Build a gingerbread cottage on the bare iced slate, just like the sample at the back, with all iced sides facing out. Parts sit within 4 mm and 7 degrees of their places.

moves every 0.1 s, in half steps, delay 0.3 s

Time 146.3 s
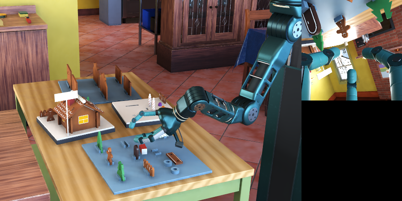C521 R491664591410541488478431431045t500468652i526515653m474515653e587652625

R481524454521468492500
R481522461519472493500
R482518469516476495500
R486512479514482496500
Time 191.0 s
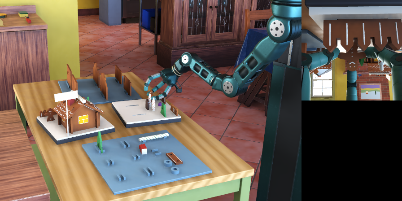C521 R501678736424557470503456410044t500468652i529517652m478513651e590651691

Rt500501500i498499500
Rt500499500i501500500
Rt500499500i501501500m499501500
Rt500498500i502501500m498501500
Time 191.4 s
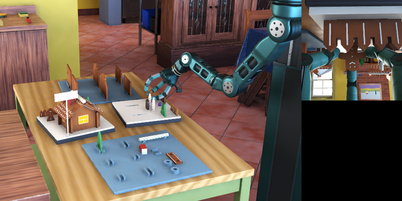C521 R501678736424557470503456410043t500468653i529517652m479512651e590651691

Rt500498500i502501500m497502500
Rt500495500i505503500m493504501
Rt500494500m490506502
Ri503502500m491505502
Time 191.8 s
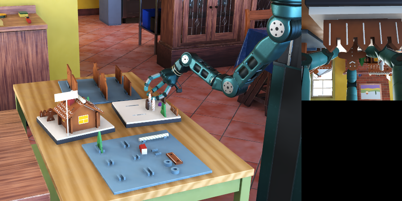C521 R501678736424557470503456410047t500466653i531518653m478513651e590651691

Ri501500500m493504501
hold
hold
hold
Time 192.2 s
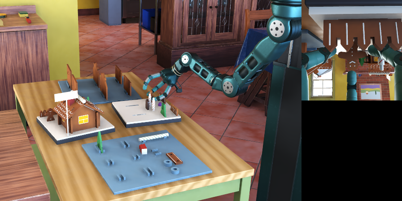C521 R501678736424557470503456410061t500460653i535520653m469518652e590651691

hold
R517486507
R532470510498502501500
R534450504484510504500
R524434491470520508500
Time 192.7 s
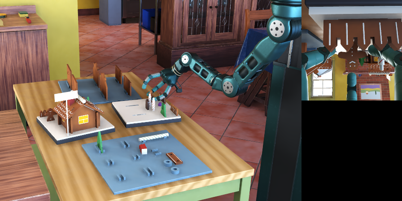C521 R501678736424557470503456410064t500460653i535520653m466520653e590651691

R500428473460528509500
R478434456455532511500
R453444442455532511500
R439456433453530511500
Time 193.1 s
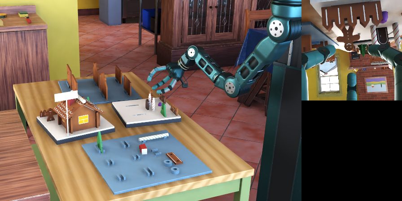C521 R507668737419551470497447415064t500460653i535520653m466520653e593652692

R428468430455530511500
R424482428457530512500
R422494428457532512500
R423504430455532511500
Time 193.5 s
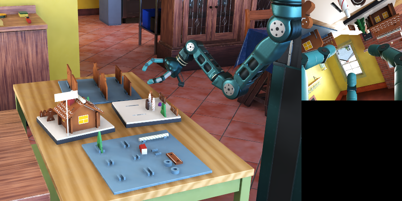C521 R498655725409535476485421441064t500460653i535520653m466520653e590652688

R433516438455532511500
R446522450459530510500
R466522467468522509500
R483518482477516506500
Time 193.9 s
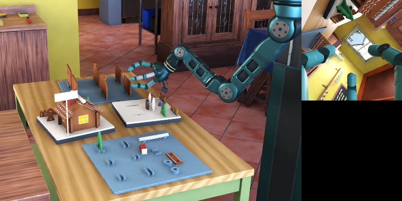C521 R481652710403521490482405475064t500460653i535520653m466520653e584653680

R494510494487508502500
hold
hold
R500500500
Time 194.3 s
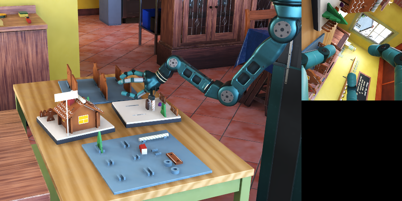C521 R472657702401514504487401502064t500460653i535520653m466520653e583654674

Rm499500500
Rt500494502i505503502m494503502
Rt500484503i517510503m482510503
Rt500468502i530517502m470517502
Rt500464498i529517498m468518498
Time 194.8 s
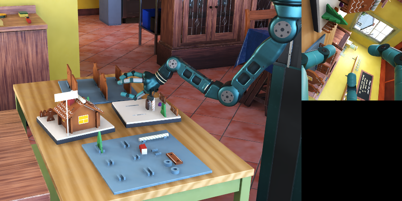C521 R472657702401513504487401504064t500459653i535520653m465520653e583654674

Rt500475497i523513496m477513496
Rt500486497m488507497
Rt500493498
hold
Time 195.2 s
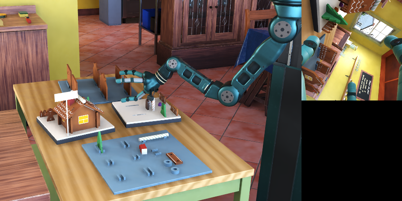C521 R472657702401513504487401504134t500425655i564537655m435538655e583654674

hold
R504500495496506499500t500507500i497498500m503498500
R507500490491512495500t500515500i492496500m508496500
R511498485485516493500t500513500i489494500m510494500
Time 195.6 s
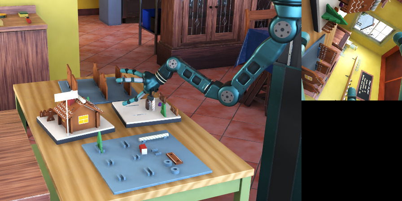C521 R472657702401513504487401504148t500415652i573542652m427542653e583654674

R515498479481518492500t500509500i490494500m509495500
R517500472480522490500t500505500i490494500m509495499
R519500466478524489500t500505500i490494500m509495499
R522502463478524489500t500505500i490494500m509495500
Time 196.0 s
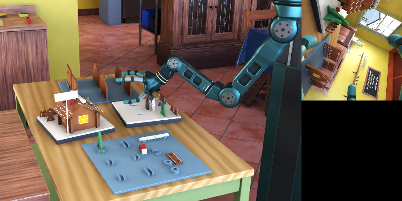C521 R474657700402518512484402513130t500428652i564537653m436537653e584655672

R523504459478524489500t500506500i490494500m511494500
R525504453478524489500t500507500i490494500m511494500
R525504451478524489500t500508500i490494500m510494500
R526506449476524489500t500508500i490494498m510494500
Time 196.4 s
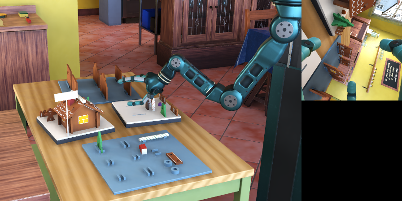C521 R479658693408529526480407532109t500435652i552530653m446531652e584656667

R529508448476526489500t500508500i490494493m511494495
R529508446479526487500t500508500i490494489m510494491
R528510444479524487500t500509500i489494486m510494487
R528510442478522489500t500512495i490494490m510494488
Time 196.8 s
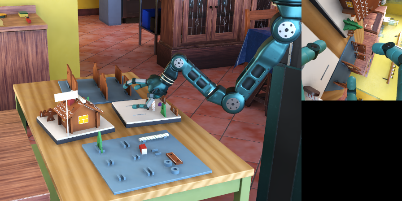C521 R485659682416542536481417552084t500444652i540523652m458524652e584657662

R528510442478522489500t500512491i496498494m505497493
R528512444478522489500t500511488i497498499m503498497
R528512444480522490500t500512488i498499500m503498499
R528512444480522490500t500508496i498499499m503498498
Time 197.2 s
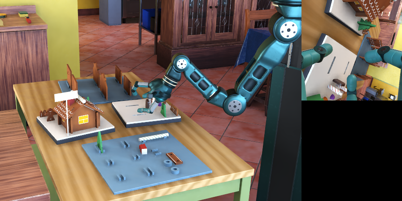C521 R491662670428555543485428568054t500457650i527515637m472516638e583657656

R526512443480522490500t500501503i494497497m506496497
R526514443480522490500t500496502i499500500m501500500
R528514444480522490500t500500496
R527516446478522489500t500503495
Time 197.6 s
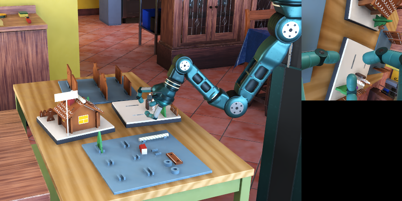C521 R498665657440567544493440580041t500470639i524514636m475514636e583656651

R527516446478522489500t500505497
R525516445480522490500t500501500i498499499m502499499
R525518445478522491500t500502499i501500500m499500500
R527518446478524489500
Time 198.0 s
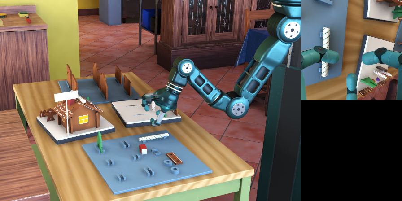C521 R504669645454578542503454589041t500469637i524514636m476514636e583656647

R527520446478524489500
R525520447478524489500
R524522451476524489500
R523522453476524489500
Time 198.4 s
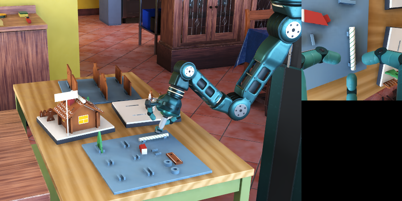C521 R510673632467587536516467593039t500472636i524514636m476514636e583656643

R522522455476524489500
R521522458478524489500
R518522464478524489500
R516522467478524489500
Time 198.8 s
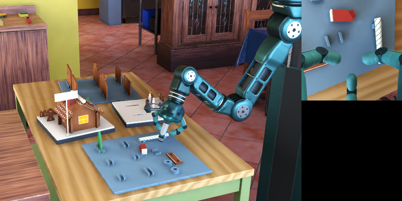C521 R516678621481595525532482593040t500472636i524514636m475514636e584656641

R513522473478524491500
R511520478481520492500
R509516486485516493500
R505512491487512494500
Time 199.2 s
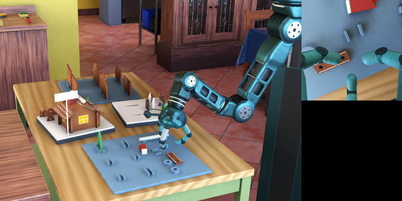C521 R520683612493599512548493588040t500472636i524514636m475514636e586657641

R504508495491508495500
R501504496496504499500
hold
R500500500500500500500
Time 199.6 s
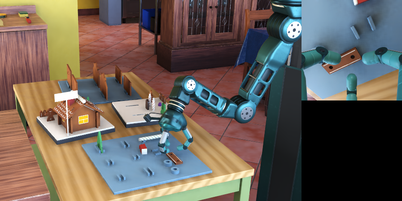C521 R522686609499600501557500582040t500472636i524514636m475514636e588658642

hold
R500502500
R500516500
R501528502
R501530502
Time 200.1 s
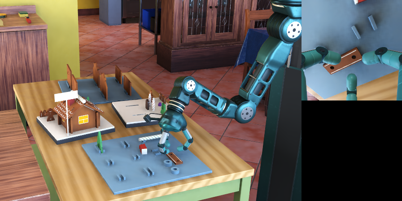C521 R522687609499600500558501581040t500472636i524514636m475514636e589658643

R500524500
R500514500
hold
hold
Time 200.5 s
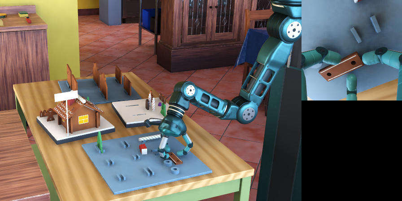C521 R522692609499600500558500581040t500472636i524514636m475514636e590659643

R500500500
Rt500503500i498499500m502499500
Rt500505500i496498500m504498500
hold
Rt500503500i496498500m504498500
Rt500498500i496498500m500500501
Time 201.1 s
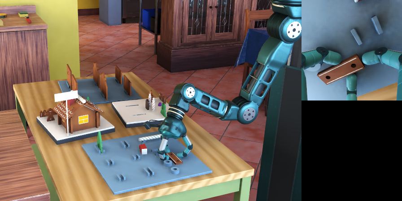C521 R522693609499600500558501581038t500473636i524514636m476514636e591659643

Rt500499499i499499499m501499499
Rt500502498i497498497m504498497
Ri497498497
R499498502t500503499m505497498
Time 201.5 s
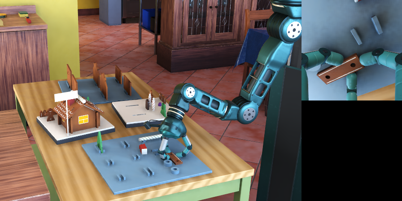C521 R522693609499600500558501581032t500475636i520511637m478512637e591659643

R498482512i497499499
R495464530500502500500i498499500
R489456557
R483456583501502498500
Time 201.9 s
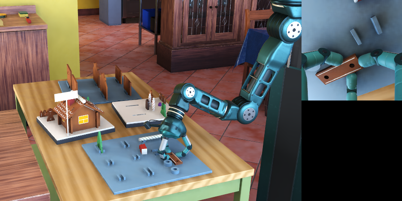C521 R522693610499600500558500581030t500475636i518511635m479512636e591659643

R481460597501504498500
R481466601
R481472603500502500500
R480474605500502500500
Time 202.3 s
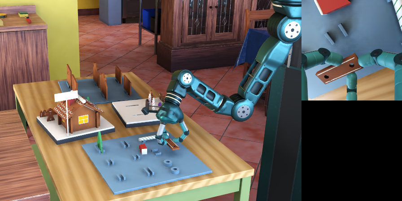C521 R519683624499600500560500580030t500475636i518511635m479512636e587658647

R480478605
R478480604501502498500
R480482605
R480482605502502501500
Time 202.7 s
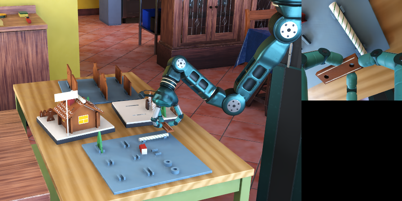C521 R515677647499600500561501579030t500475636i518510635m479512636e582656656

R480484605502502501500
R480486605500502500500
R480488607500502500500
R480488607502502501500
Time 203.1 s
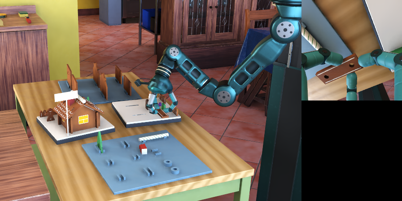C521 R511673670499600500562501578030t500475636i518510635m479512636e577652667

R480490607502504501500
R480492605
R481496603500502500500
R483500595502502501500
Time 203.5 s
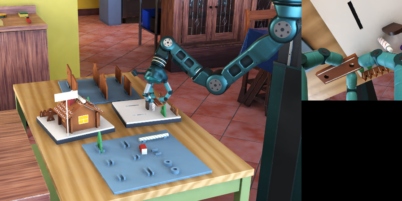C521 R506671694500600500563500577030t500475636i518510635m479512636e571644680

R485502575502504501500
R490504551
R494502525
hold
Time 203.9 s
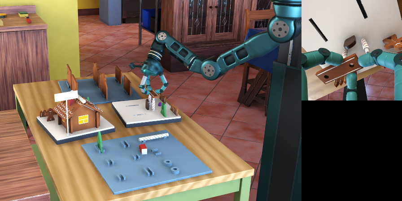C521 R503670715500600500565500576030t500475636i518510635m479512636e567633692

R501500498
hold
R500502500
R499512502499500502500
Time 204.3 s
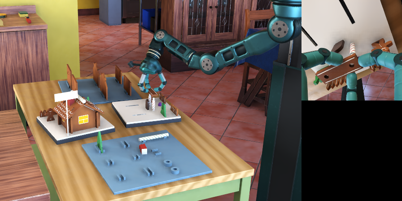C521 R502671720500600500566500575030t500475636i518510635m479512636e566628696

R501520502499500504500t500504498i499499500m504496497
R502518501499500504500m504496497
R500512500i499499500m504496497
R499508502m504496497
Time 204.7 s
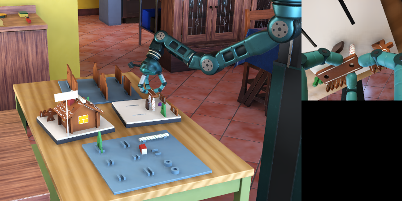C521 R502673721499600500566501575030t500475636i518510635m479512636e566629696

R500508500m504496498
R500508500m504496498
R500508500m504496497
R500506500m504496497
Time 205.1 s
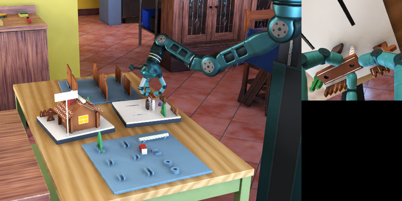C521 R502675721497600499566502575030t500475636i518511636m479512636e567630696

R500504500m504496497
Rm504496497
R500502500i499499500m504496497
Rm504496497
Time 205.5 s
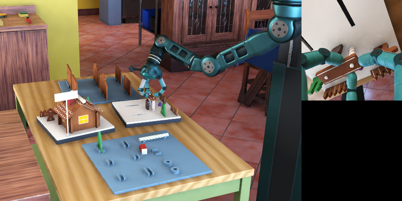C521 R502677721498600499566502575030t500475636i518511636m479512636e567631696

Rm504496497
Rt500503499i500499500m503497498
Rt500501500m501499500
Rt500499500i501500500m499500500
Rt500498500i501501500m499501500
Rt500497500i502501500m498501500
Rt500497500i503502500m497502500
Rt500497500i506503500m496502500
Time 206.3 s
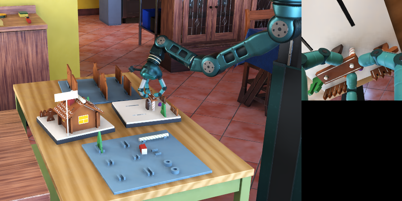C521 R502677721497600499566502575030t500475636i518511636m479512636e567631696

hold
hold
hold
hold
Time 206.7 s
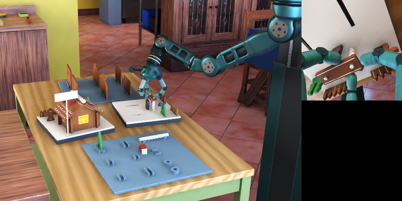C521 R502677721498600499566502575037t500472636i522512636m476514636e567631696

hold
R501486498
R501472498
R500470500
R502478501
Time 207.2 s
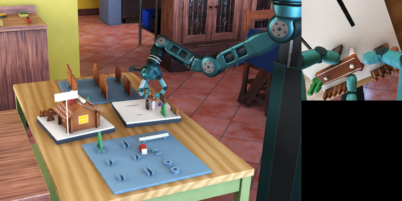C521 R501677721498600499566502575042t500470636i525514636m475515636e567631696

R502488501
hold
R500498500
hold
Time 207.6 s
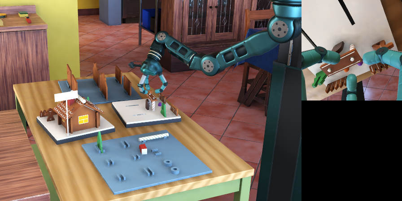C521 R502672721497600499566502575042t500470636i525514636m475515636e567630696

Rt500500501i501500501
Rt500490506i509505506m491505506
Rt500465512i531518513m469518513
Rt500442506i555532507m445532507
Rt500437495i559534495m441534495
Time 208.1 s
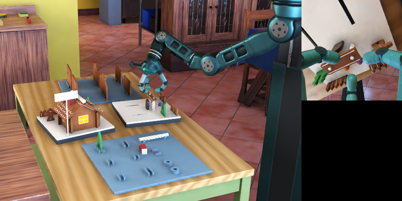C521 R502671721497600499566502575043t500470637i525515637m474515636e567630696

R500500500t500457489i542524488
Rm479512489
Rt500491495i507504495m493504495
Rt500495497
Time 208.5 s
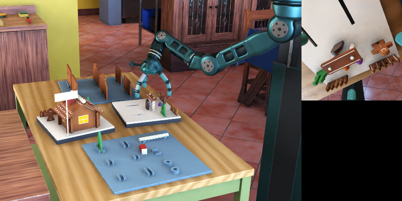C521 R502671721497600499566502575148t500407643i582547645m418548645e567630696

Rt500502503i498499501m502499501
R496496493t500510509i492495505m508495505
R493492483t500513511i489494508m511494508
R491490476500502500500t500512509i490494508m510494508
